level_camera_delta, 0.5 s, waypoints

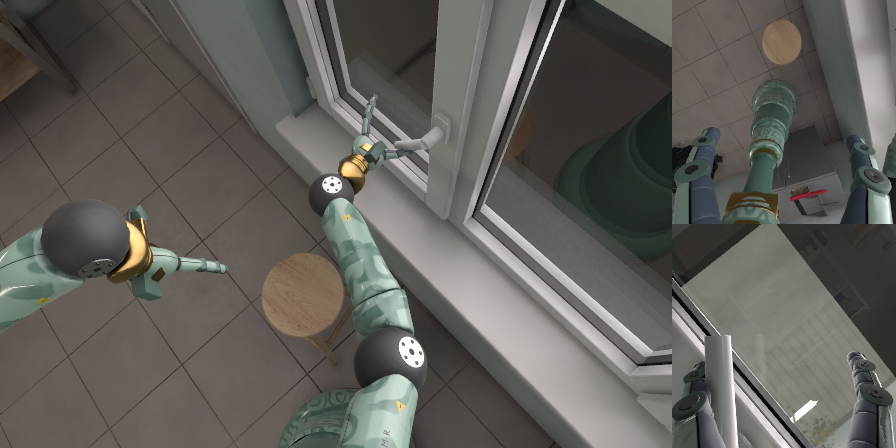R -13 654 393, 54 25 80, -58 -58 57, 83, tips 0 -54 94, 0 49 97. L -269 508 114, 0 100 0, 97 0 25, 83, tips 0 50 96, 0 -49 97. Camera 1801, -15 93 32, 99 16 0

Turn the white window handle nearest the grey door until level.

R487454516531500527491t500515506 L500500500500500500500
